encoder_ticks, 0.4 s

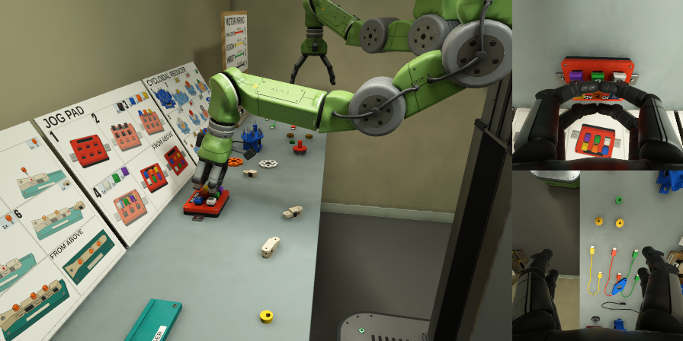R joints 47 -13 88 37 121 147 67, 376 -513 206, 0 0 -100, 99 12 0, 126, tips 18 -74 147, 18 74 147, -18 74 147, -18 -74 147. L joints -11 -2 45 56 28 -101 -47, 581 110 46, 26 1 -97, -1 100 0, 0, tips 19 8 131, 18 -6 132, -18 -7 132, -18 7 132. Torso joints 781. Base. Camera 300 885 445, 19 -90 -40, -98 -20 -1
2582,1904,3051,2467,3420,3722,2807,126,18,-74,147,18,74,147,-18,74,147,-18,-74,147,1919,2028,2556,2682,2367,900,1511,0,19,8,131,18,-6,132,-18,-7,132,-18,7,132,781,0,0,2048

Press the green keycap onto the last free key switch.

2582,1904,3051,2467,3420,3722,2807,126,18,-74,147,18,74,147,-18,74,147,-18,-74,147,1918,2046,2537,2665,2356,923,1503,0,19,6,129,18,-2,129,-18,-1,129,-18,1,129,781,0,0,2048
